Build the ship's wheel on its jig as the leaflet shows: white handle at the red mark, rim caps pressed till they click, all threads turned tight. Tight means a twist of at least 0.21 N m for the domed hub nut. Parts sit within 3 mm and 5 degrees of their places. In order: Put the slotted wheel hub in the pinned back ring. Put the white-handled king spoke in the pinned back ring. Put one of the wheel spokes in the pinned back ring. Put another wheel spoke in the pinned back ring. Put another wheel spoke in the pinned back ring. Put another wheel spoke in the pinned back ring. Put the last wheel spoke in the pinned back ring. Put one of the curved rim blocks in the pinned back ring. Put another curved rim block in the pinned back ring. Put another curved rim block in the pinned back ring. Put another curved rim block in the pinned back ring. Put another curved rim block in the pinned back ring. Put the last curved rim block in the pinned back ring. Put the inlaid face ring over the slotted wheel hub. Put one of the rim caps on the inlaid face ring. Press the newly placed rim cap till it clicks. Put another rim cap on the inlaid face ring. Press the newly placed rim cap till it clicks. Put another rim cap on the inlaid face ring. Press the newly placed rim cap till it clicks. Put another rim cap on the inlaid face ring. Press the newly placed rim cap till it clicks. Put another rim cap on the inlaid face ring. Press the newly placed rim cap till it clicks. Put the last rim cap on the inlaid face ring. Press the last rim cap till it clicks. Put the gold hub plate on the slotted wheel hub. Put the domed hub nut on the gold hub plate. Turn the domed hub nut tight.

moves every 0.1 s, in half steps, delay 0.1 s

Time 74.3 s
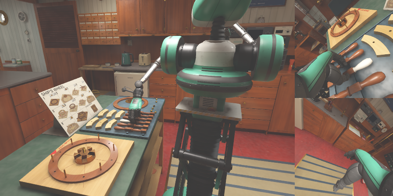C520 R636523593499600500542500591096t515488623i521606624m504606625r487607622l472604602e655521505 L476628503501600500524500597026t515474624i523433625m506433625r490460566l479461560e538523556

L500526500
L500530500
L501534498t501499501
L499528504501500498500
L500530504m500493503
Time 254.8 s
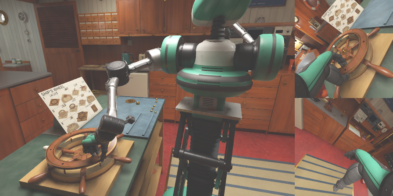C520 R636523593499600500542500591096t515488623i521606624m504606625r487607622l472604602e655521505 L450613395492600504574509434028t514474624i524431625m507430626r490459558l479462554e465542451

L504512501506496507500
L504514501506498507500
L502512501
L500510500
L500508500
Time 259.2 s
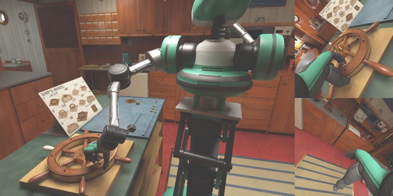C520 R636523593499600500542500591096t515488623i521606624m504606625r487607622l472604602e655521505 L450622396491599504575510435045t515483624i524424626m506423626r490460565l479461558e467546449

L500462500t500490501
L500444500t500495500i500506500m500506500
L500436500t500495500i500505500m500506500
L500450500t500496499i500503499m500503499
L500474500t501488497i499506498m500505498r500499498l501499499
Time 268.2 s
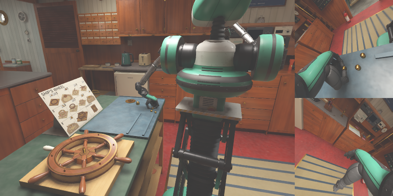C520 R636523593499600500542500591096t515488623i521606624m504606625r487607622l472604602e655521505 L509639569501600501402501479003t518467606i519441608m507456566r490460559l479460553e532526557

L499458497
L496438481500502500500
L487430456t500498499m500500501
L475442426498504499500i500504498r500500499
L465466403498508499500t500497499m500499500
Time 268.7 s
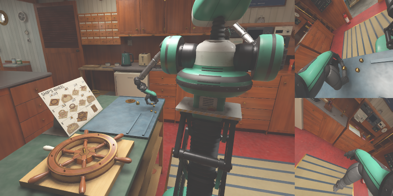C520 R636523593499600500542500591096t515488623i521606624m504606625r487607622l472604602e655521505 L507626563500600501402501480003t518467606i519441608m507456566r490458559l479459553e535518556

L457486389498510499500i501505497m500499498r500499498l500499499
L455492384499510497500t500496498i501506497r500499498
L457492385501510498500t500495497m500500498r500499498l500499498
L458492383500510500500i501506497
L459492383498512499500m500500499
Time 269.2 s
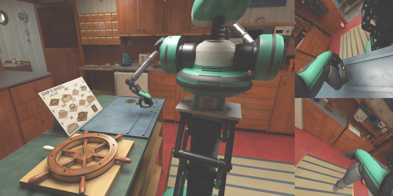C520 R636523593499600500542500591096t515488623i521606624m504606625r487607622l472604602e655521505 L496622533502600501401502489003t518467606i518441607m507455564r490457557l478458551e526518557

L459492385498514499500
L459492385498514499500
L457492385498514499500
L457492385498512499500e431546480
L457490385498512499500e429546473
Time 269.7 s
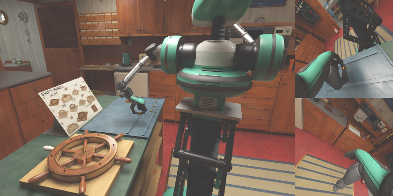C520 R636523593499600500542500591096t515488623i521606624m504606625r487607622l472604602e655521505 L485620502503600501400503501003t518467606i518441607m507455563r490457556l478458551e510528554

L459490385498514499500
L459492385498514499500
L459492385498514499500
L459492385498512499500
L459492385498512499500
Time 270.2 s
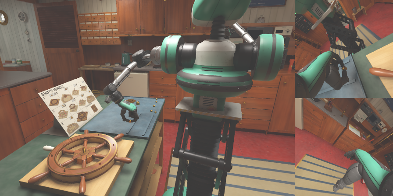C520 R636523593499600500542500591096t515488623i521606624m504606625r487607622l472604602e655521505 L474618472504600500401504512003t518466606i518441607m507455563r490457556l478458551e488537544

L457490385498512499500e412478418
L458490387498510499500e412456406
L463494391498508499500e426462403
L467496402497508501500e444476412
L469500413497506501500
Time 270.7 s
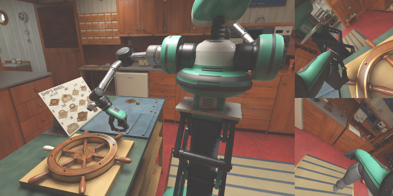C520 R636523593499600500542500591096t515488623i521606624m504606625r487607622l472604602e655521505 L463616442505600500402505521003t518466606i518441607m507455563r490457556l478458551e466531521

L477508433
L484518453
L490520475499502502500
L495512490
hold
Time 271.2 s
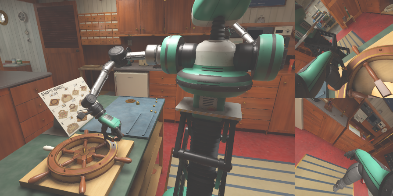C520 R636523593499600500542500591096t515488623i521606624m504606625r487607622l472604602e655521505 L458619429505600500403505524003t518466606i518441607m507455563r490457556l478458551e458529504

hold
hold
hold
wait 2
L498504499
L496508499
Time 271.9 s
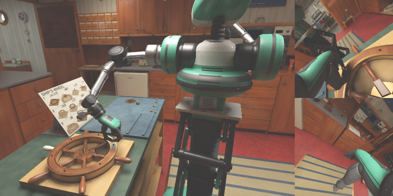C520 R636523593499600500542500591096t515488623i521606624m504606625r487607622l472604602e655521505 L458619429504600499403504524003t518466606i518441607m507455563r490457556l478458551e458529503

L498510499
L500510500
L502508501
L504506501
L506504502
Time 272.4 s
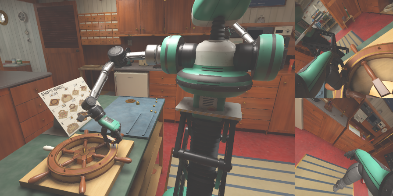C520 R636523593499600500542500591096t515488623i521606624m504606625r487607622l472604602e655521505 L458622429504600499403504524003t518466606i518441607m507455563r490457556l478458551e458529502

L506504502
L503504503
L502504501
L500504500
L500504500
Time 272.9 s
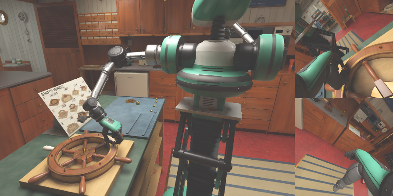C520 R636523593499600500542500591096t515488623i521606624m504606625r487607622l472604602e655521505 L459623429504600499403504524003t518466606i518441607m507455563r490457556l478458551e458529502

L500506500
hold
L500502500
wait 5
Lt500498499i501504498
Lt500499500i500501500
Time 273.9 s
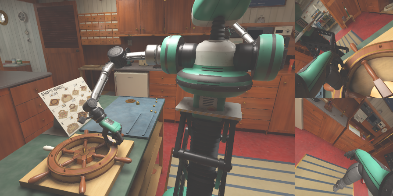C520 R636523593499600500542500591096t515488623i521606624m504606625r487607622l472604602e655521505 L459624429504600499403504524003t518466606i518441607m507455563r490457556l478458551e458530501

Lt500501500i500499500
Lt500502501i500498500
Lt500503501i500498499
Lt500503500i500497500
Lt500506500i499494500m500501504r500501502l500501503
